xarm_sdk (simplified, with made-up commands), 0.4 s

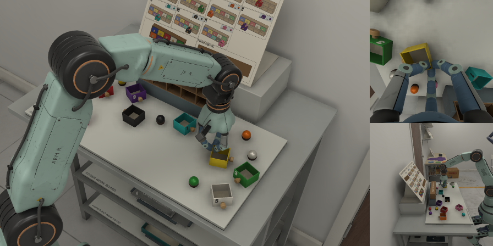R 455 -156 844, 1 0 -100, 35 94 0, 0, tips 0 -9 146, 7 4 146, -7 4 146. Base. Camera -250 -589 1732, 57 43 -70, 63 -78 3
arm.set_servo_cartesian([455.3, -155.8, 844.0, 180.0, 0.5, 159.8])
arm.set_gripper_position(2)
arm.move_thumb(0.0, -8.6, 146.0)
arm.move_index(6.7, 4.0, 146.3)
arm.move_middle(-7.0, 3.9, 146.0)
base.move(0.0, 0.0, 0.0)

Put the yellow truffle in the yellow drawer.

arm.set_servo_cartesian([456.7, -152.3, 878.4, 180.0, 0.5, 159.8])
arm.set_gripper_position(0)
arm.move_thumb(0.0, 0.0, 141.6)
arm.move_index(-3.9, -2.1, 139.6)
arm.move_middle(3.3, -2.1, 139.3)
base.move(-0.2, 0.0, 0.0)
